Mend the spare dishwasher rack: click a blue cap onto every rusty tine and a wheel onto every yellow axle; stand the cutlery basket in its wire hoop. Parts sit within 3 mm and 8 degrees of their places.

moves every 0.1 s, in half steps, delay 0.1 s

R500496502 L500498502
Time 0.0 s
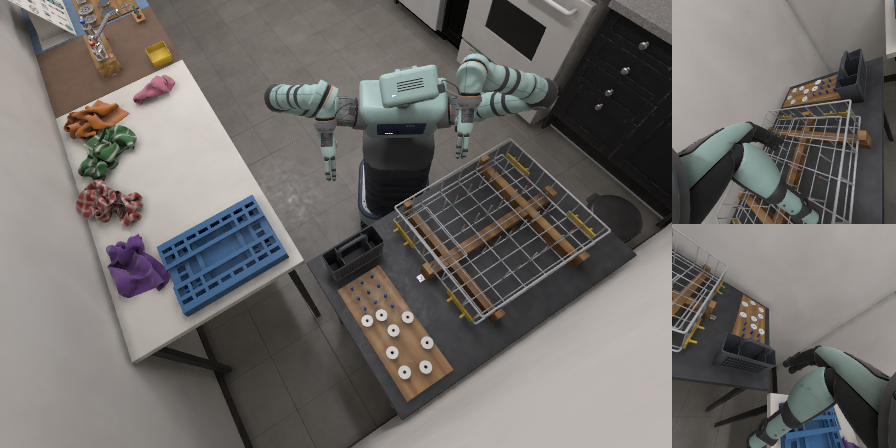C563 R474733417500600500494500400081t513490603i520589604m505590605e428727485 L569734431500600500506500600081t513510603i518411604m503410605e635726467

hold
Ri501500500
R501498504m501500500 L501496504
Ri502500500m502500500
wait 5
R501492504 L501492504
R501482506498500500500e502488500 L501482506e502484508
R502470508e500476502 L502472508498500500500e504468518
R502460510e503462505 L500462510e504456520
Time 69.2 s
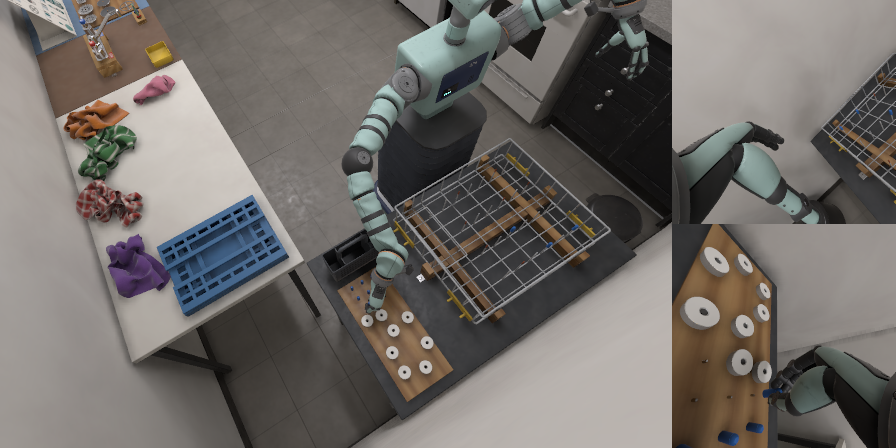C563 R499790326467594508478500402004t513531605i520547605m505547605e492722410 L659684446500600500448500586081t513510603i518411604m503410605e681668527

R594450522500488500500
R594452522500488500500
R594452522500488500500
R594452522500488500500
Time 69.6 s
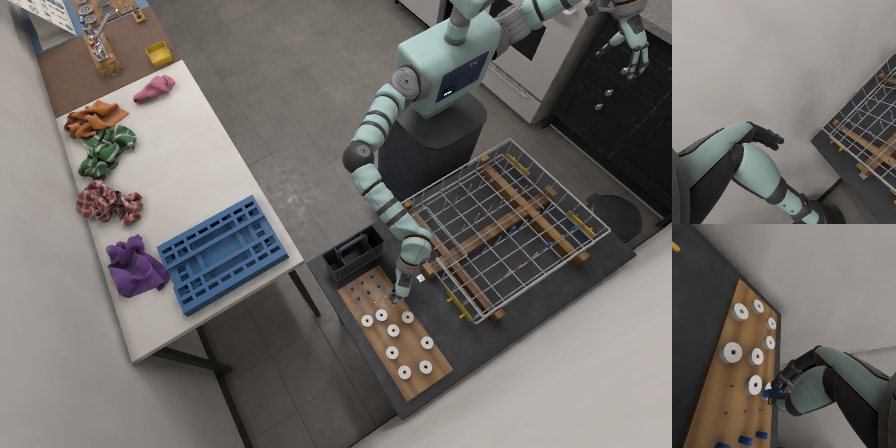C563 R518780330466594504487500401004t513531605i520547605m505547605e494716410 L659684446500600500448500586081t513510603i518411604m503410605e681668527

R593452524500488500500
R593452524500488500500e538484486
R594452522500488500500e548478484
R594456522500488500500e548484486
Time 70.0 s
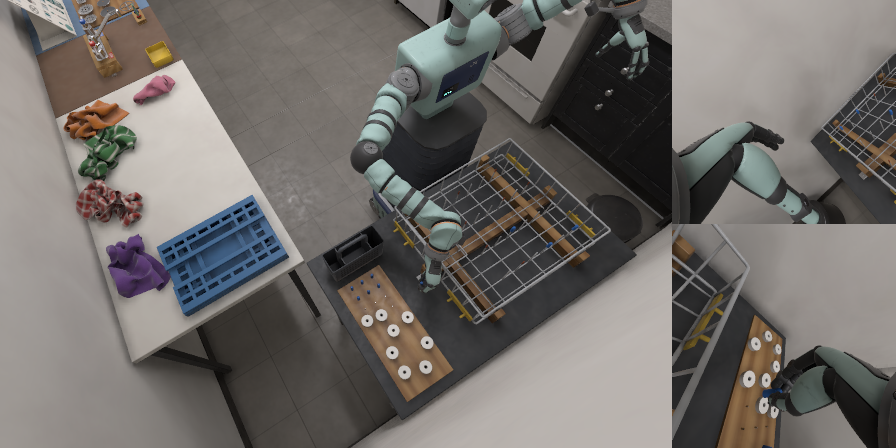C563 R539770334466594501496500400004t513531605i520547605m505547605e500713407 L659684446500600500448500586081t513510603i518411604m503410605e681668527

R595462524502488500500
R596466524502488500500
R598472523500488500500
R601478525500488500500
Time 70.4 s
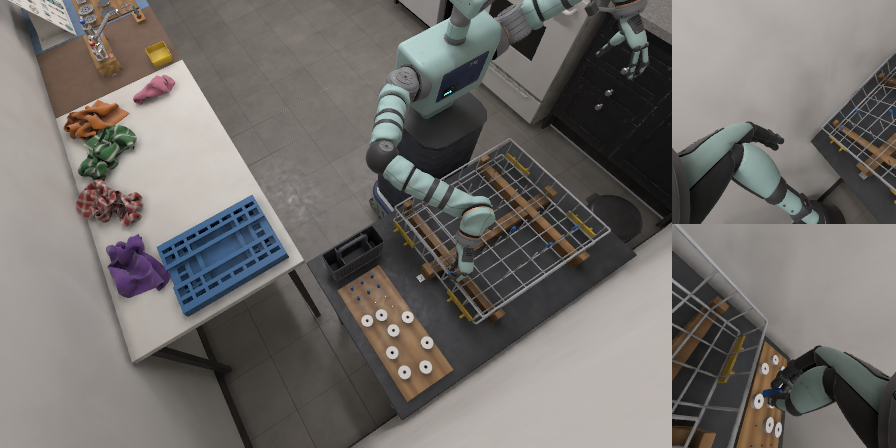C563 R560762339466594499505500400004t513531605i520547605m505547605e511710404 L659684446500600500448500586081t513510603i518411604m503410605e681668527

R601488525500488500500
R601494525498488498500t499504498m500498499
R601502525498488498500
R601506525500488500500
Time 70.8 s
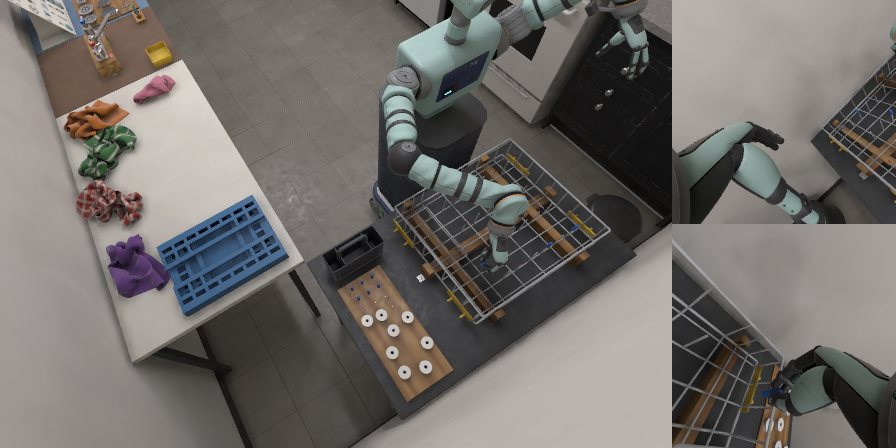C563 R582759343466594495514500401004t512531605i520547605m505547605e527710403 L659684446500600500448500586081t513510603i518411604m503410605e681668527

R599510525500488500500
R597512526500488498500e588512511
R588518523500488498500
R571526519498490500500
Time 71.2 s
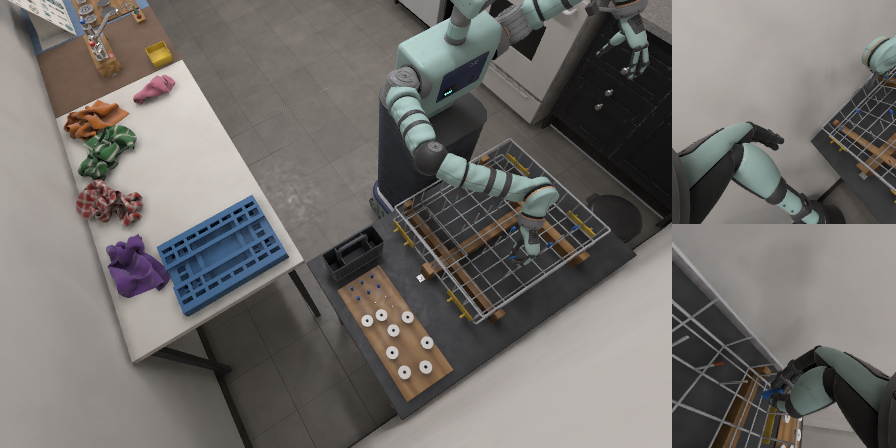C563 R604762348466594493523500403004t512531604i520546605m505547605e545713404 L659684446500600500448500586081t513510603i518411604m503410605e681668527

R543536512498494500500
R516538507
R500524502
R496506501
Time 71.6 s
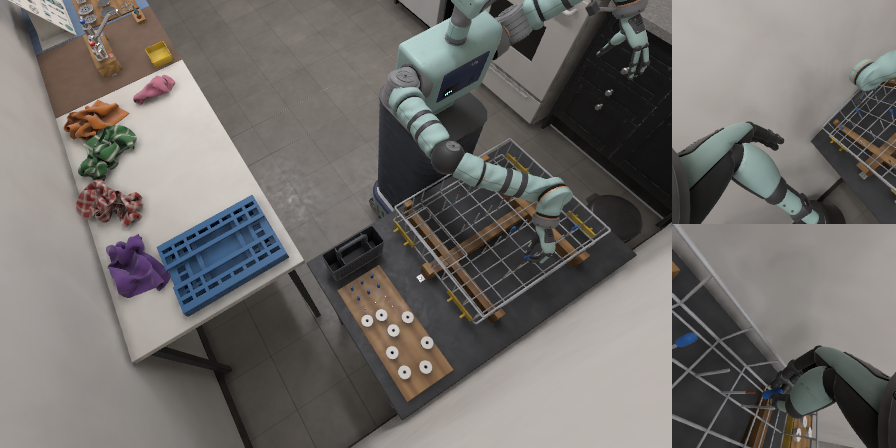C563 R615770351466594490527500404004t512531604i520546605m505547605e554718407 L660684446500600500448500586081t513510603i518411604m503410605e681668527

hold
hold
hold
hold
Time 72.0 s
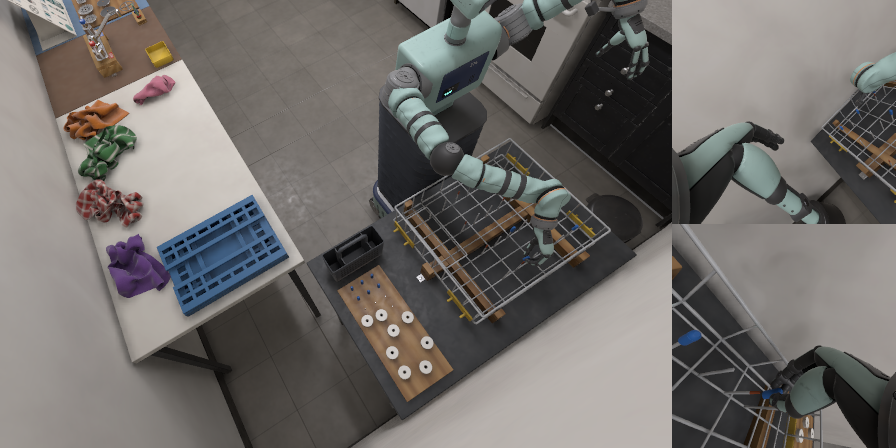C563 R615771351467594490527500404004t512531604i520546605m505547605e554719407 L659684446500600500448500586081t513510603i518411604m503410605e681668527

R496498501
R494498501
hold
hold
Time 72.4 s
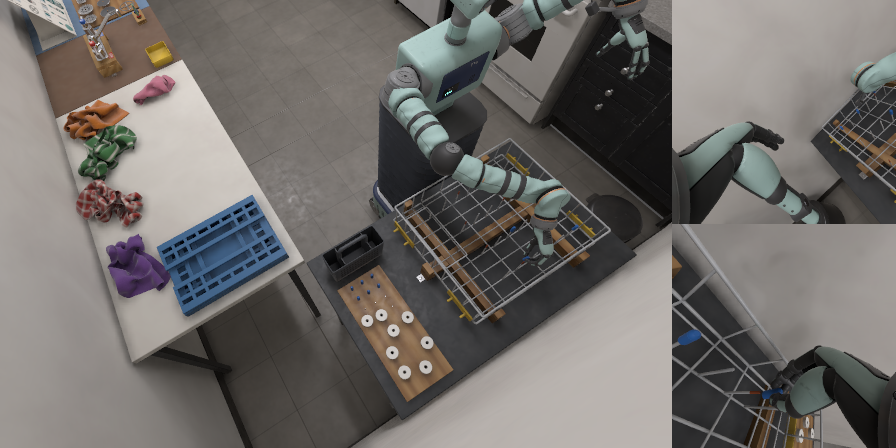C563 R615771351467594490527500404004t512531604i520546605m505547605e554719406 L659684446500600500448500586081t513510603i518411604m503410605e681668527

hold
R502496502
R504498501
R502508502
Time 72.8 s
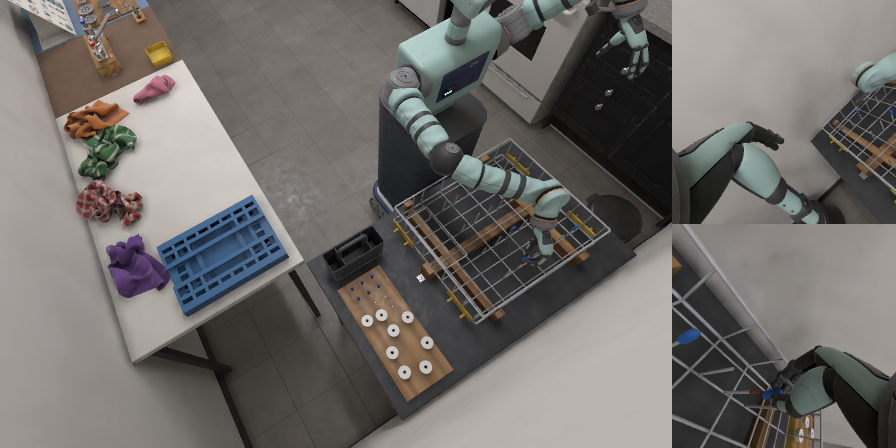C563 R615771351467594490527500404004t512531604i520546605m505547605e554719407 L659684446500600500448500586081t513510603i518411604m503410605e681668527

R500518502t501504500i500498500m500497499
R498522502
R496522503t501503499i500499499m500498499
R496516503t500501499i500500499m500499499
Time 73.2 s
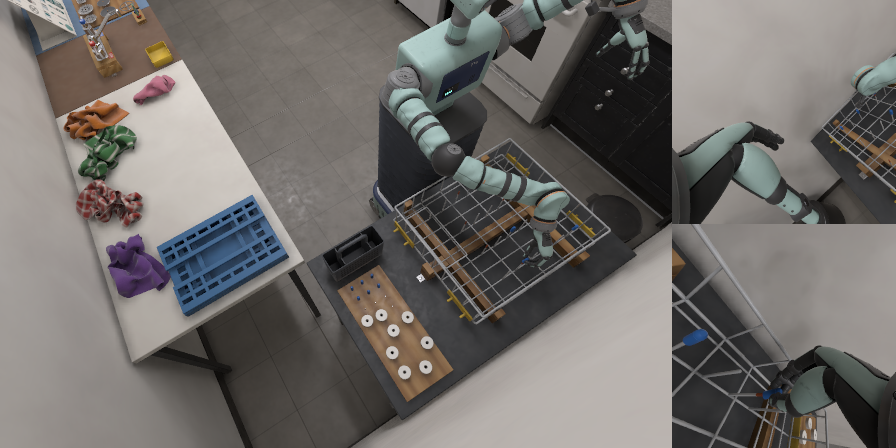C563 R616775350467594490527500404004t512531605i520546606m506547605e556721407 L659684446500600500448500586081t513510603i518411604m503410605e681668527

R496510503t500500499i500501500m500501500
R496506503t500499499i500502500m500502500
Rt500498500i500503500m500503500
R498498502t500497500i500503500m500503500
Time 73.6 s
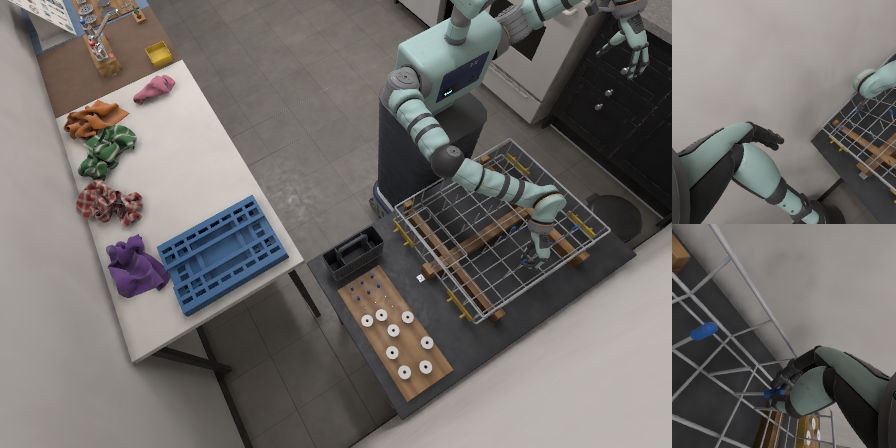C563 R615778351467594490527500404006t512530604i520547605m506548605e555723407 L659684446500600500448500586081t513510603i518411604m503410605e681668527

R498494502t500494500i500507500m500507500
R498482502i500507500
R498468500t501496500
R499468494
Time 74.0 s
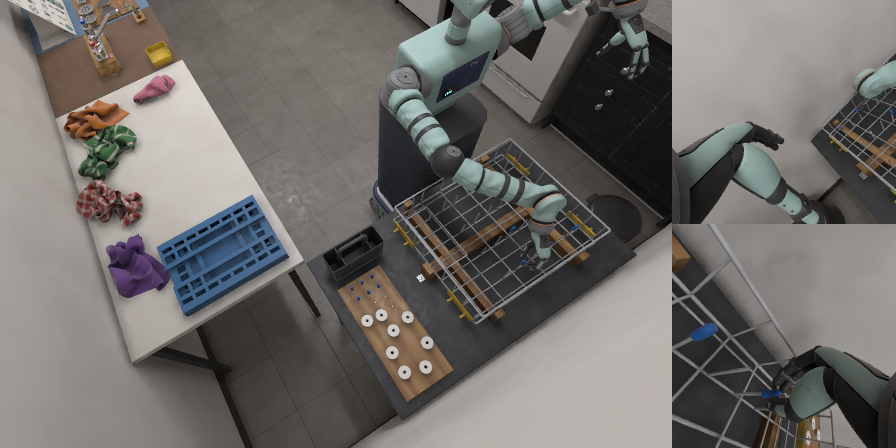C563 R616777351467594490527500404016t512525604i520553605m506554605e555722407 L659684446500600500448500586081t513510603i518411604m503410605e681668527

R500474490t501499501
R503484483
R504492479
R502500487
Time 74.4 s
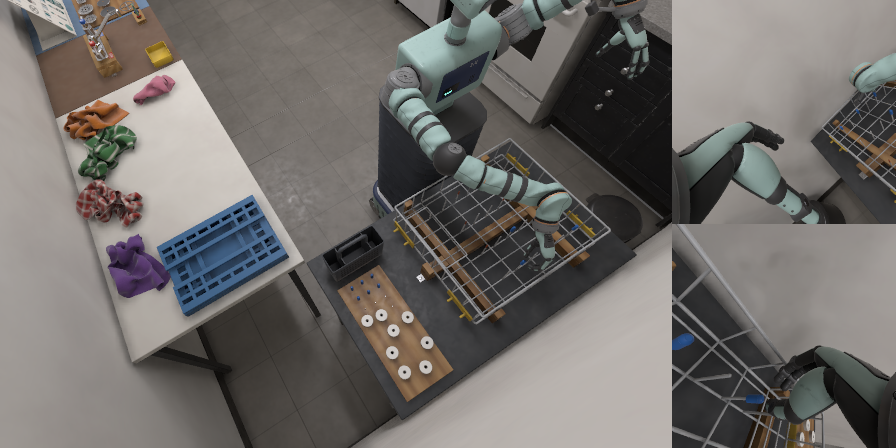C563 R616772348467594490527500404021t513523604i520556605m506556605e557721408 L659684446500600500448500586081t513510603i518411604m503410605e681668527

R498504498
hold
hold
hold
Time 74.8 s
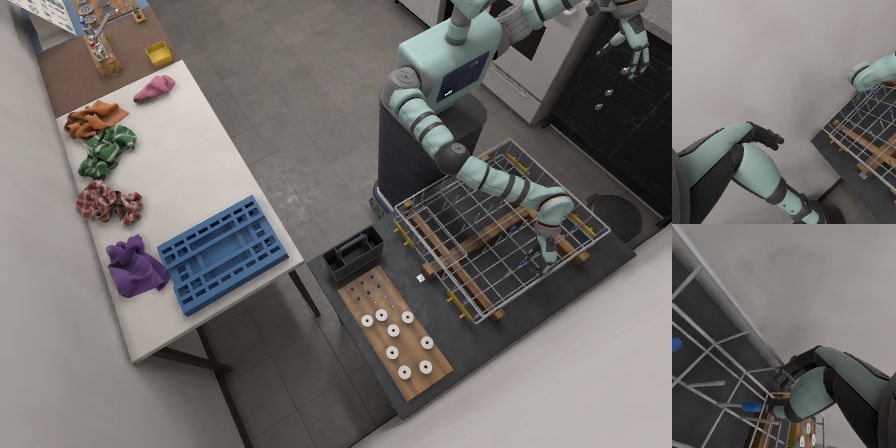C563 R617773346467594490527500404020t513523605i520556605m506556605e559722408 L659684446500600500448500586081t513510603i518411604m503410605e681668527

hold
R500498502
R500500500
R498504500
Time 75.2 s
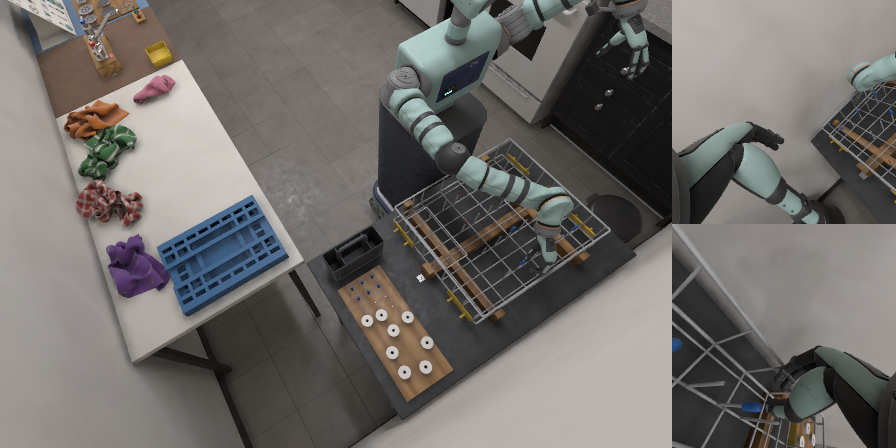C563 R617773346467594490527500404020t513523605i520556605m506556605e559722408 L659684446500600500448500586081t513510603i518411604m503410605e681668527

R498508502
R498512502
R496514503
R496516503
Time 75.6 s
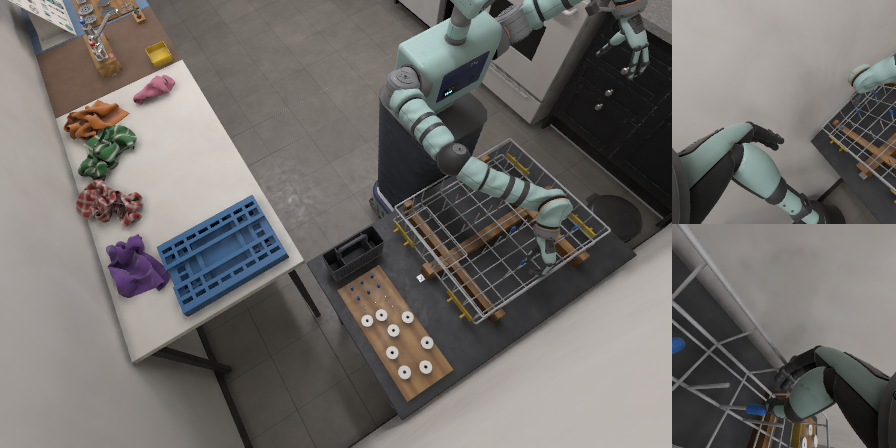C563 R617775346467594490527500404019t513525604i520556605m506556605e560723409 L659684446500600500448500586081t513510603i518411604m503410605e681668527

R495516503
R495514503t500494501
R494512501t499492501
Rt499490501
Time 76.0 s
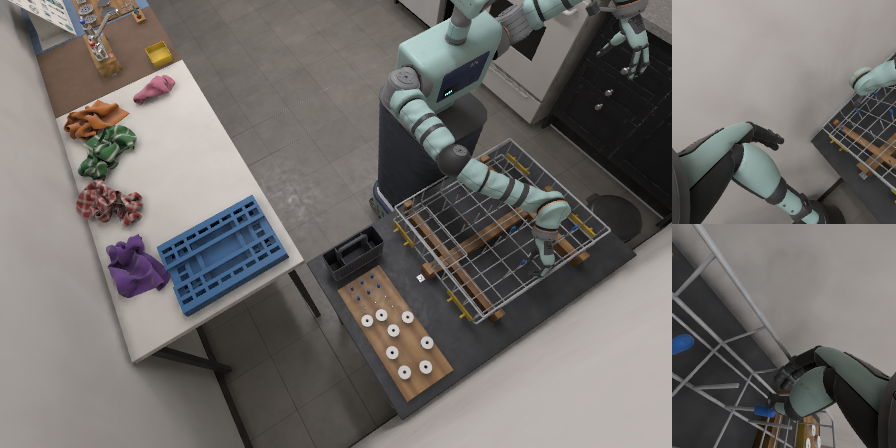C563 R617779346467594490527500404015t514529604i520556605m506556605e560725409 L660684446500600500448500586081t513510603i518411604m503410605e681668527

Rt498490501
Rt497490501
Rt497489502
Rt496488502
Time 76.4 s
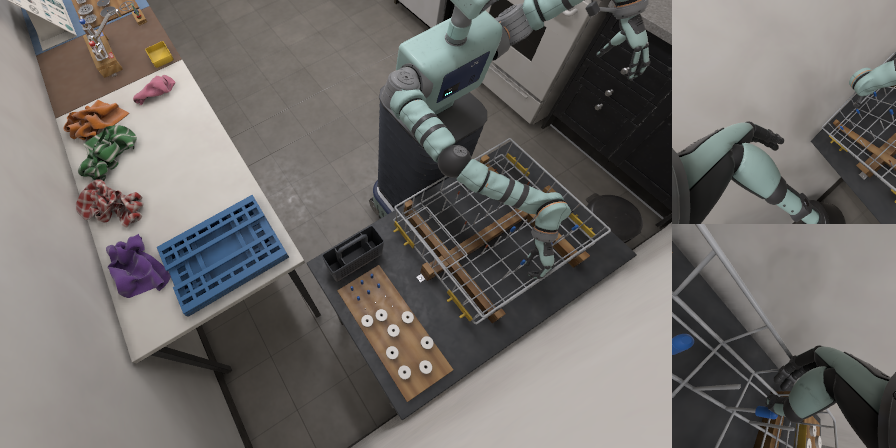C563 R617779345467594490527500404016t515527603i520556605m506556605e561725409 L660684446500600500448500586081t513510603i518411604m503410605e681668527

R502498500
R513498493t495487502
R513492493t496488501
R507482496
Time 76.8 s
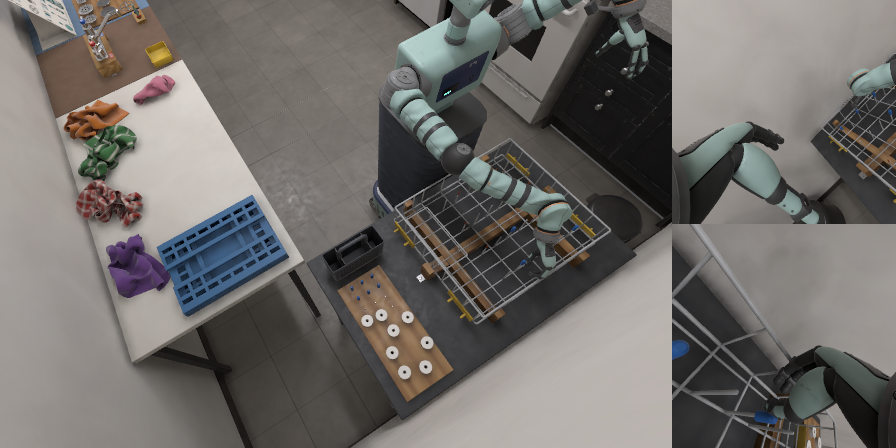C563 R619779344467594490527499404017t513523604i519553605m505552604e564726411 L659684447500600500448500586081t513510603i518411604m503410605e681668527

R502474500t497491501i501503501m500505501
R496466501i501503501m500505501
R485468507t498499501i501503501m500503501
R477478517t501504500i500501500m500499500e466478484
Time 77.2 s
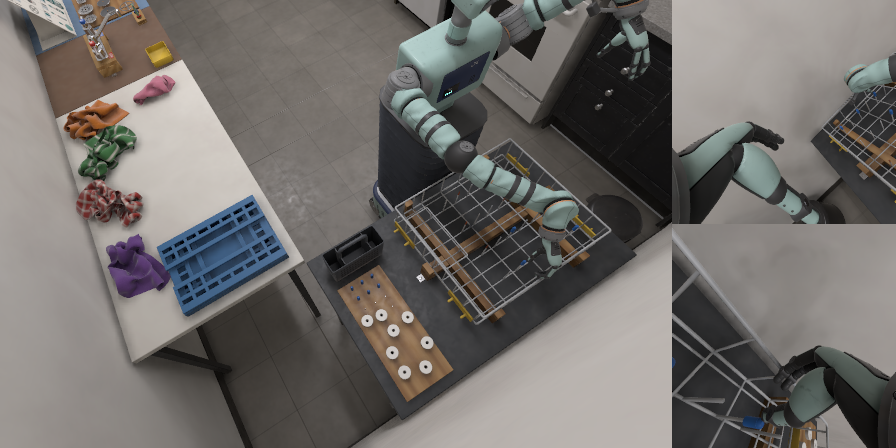C563 R619773344467594490527500404031t510514606i520556606m505557606e563723410 L660684446500600500448500586081t513510603i518411604m503410605e681668527

R478492514t502508499
R489502508t503508499i500499500
Ri500499500
R500502502
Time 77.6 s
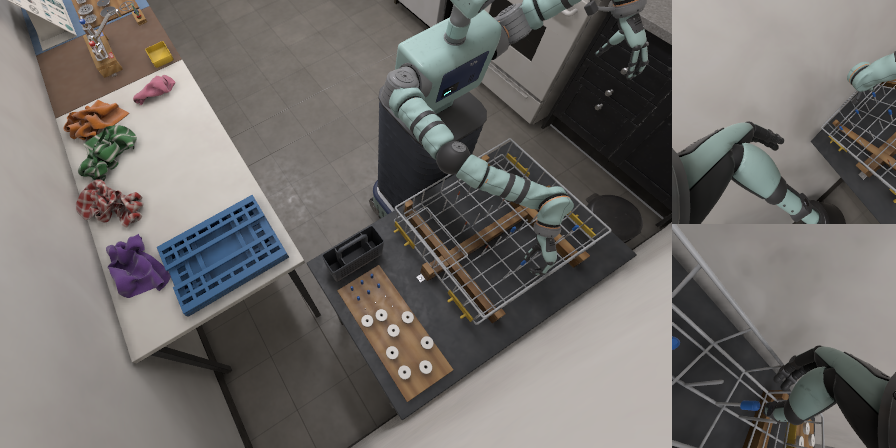C563 R617773346467594490527499404023t512521605i520556606m505556605e560721409 L659684446500600500448500586081t513510603i518411604m503410605e681668527

hold
R496496503
hold
hold
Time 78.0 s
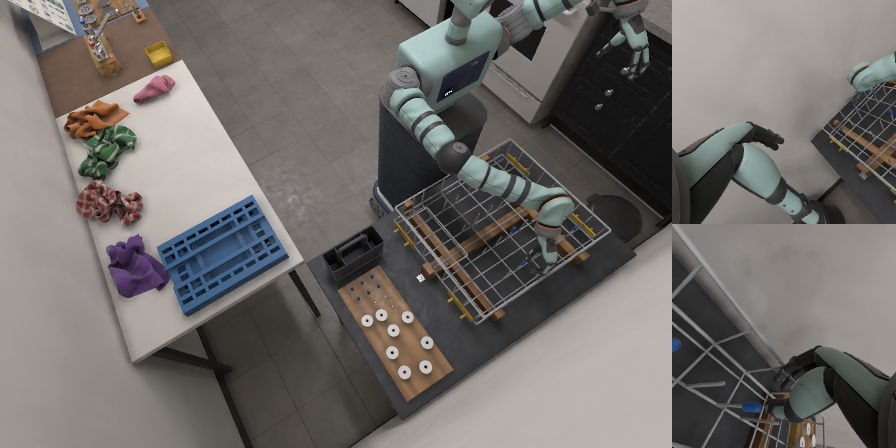C563 R617773346467594490527500404021t513522605i520556606m505556605e560722409 L660684446500600500448500586081t513510603i518411604m503410605e681668527

hold
hold
R497498505
hold
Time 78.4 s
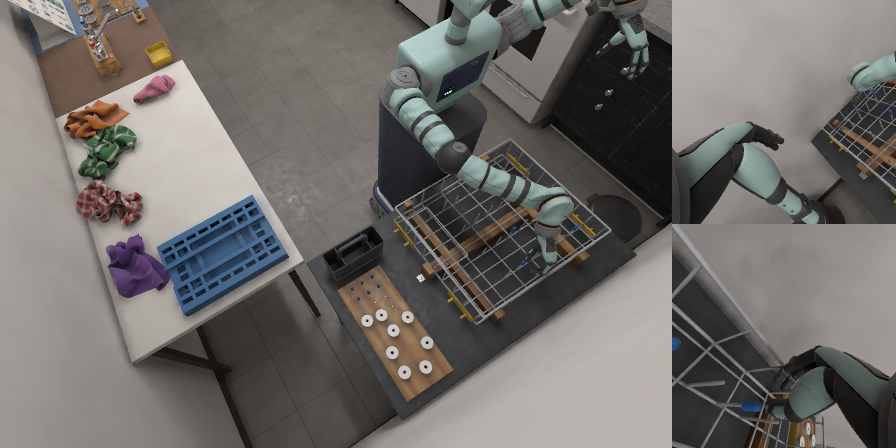C563 R617773346467594490527500404021t513522605i520556606m505556605e560721409 L659684446500600500448500586081t513510603i518411604m503410605e681668527

R496496503
hold
hold
R498498500
R500500500
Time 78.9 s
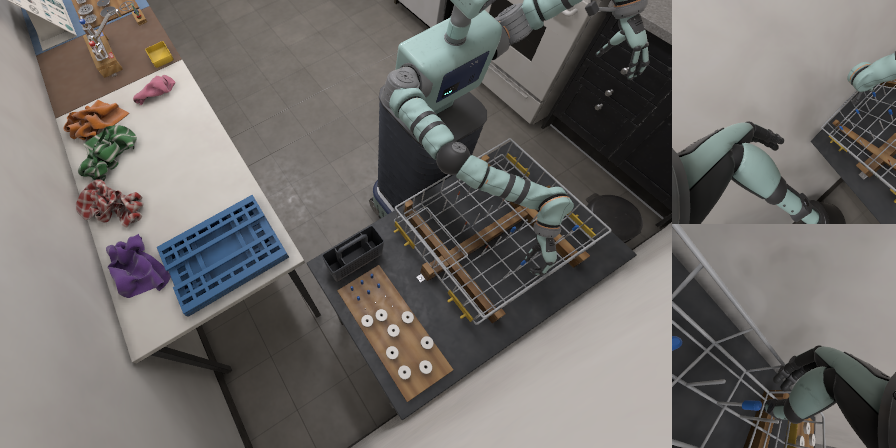C563 R617773346467594490527500404021t513522605i520556606m505556605e559721409 L659684446500600500448500586081t513510603i518411604m503410605e681668527

R498504502
R496508503
R496510503
R498512502
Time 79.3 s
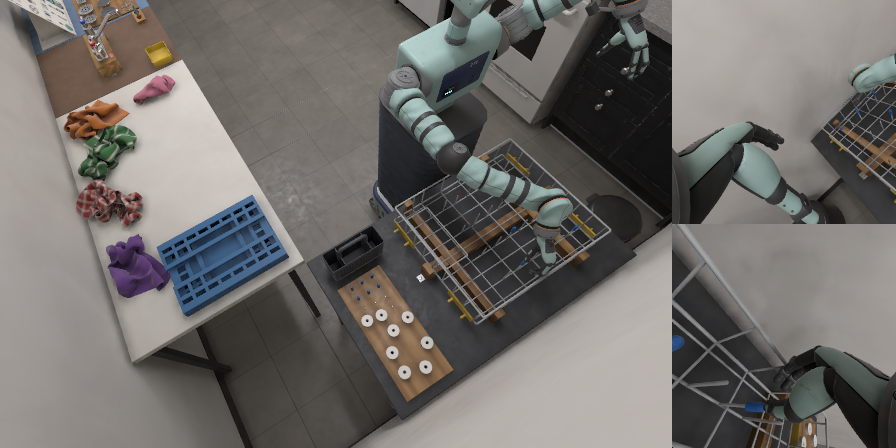C563 R617775346467594490527500404021t512523605i520556606m505556605e560723409 L659684446500600500448500586081t513510603i518411604m503410605e681668527

R498518502
R496520501t502500500
R496524499
R493524495t505498501
